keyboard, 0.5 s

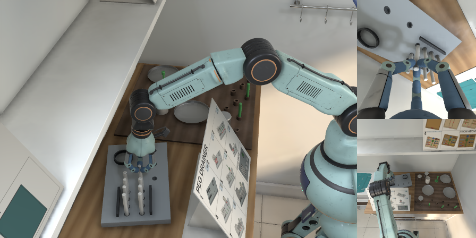R -143 1010 982, -10 99 -1, 6 0 -100, 5, tips 0 -11 144, 9 5 144, -9 6 144. Base. Camera 1148, -1 64 77, 100 2 0

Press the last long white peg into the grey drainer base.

> f17 w1 j1 z18
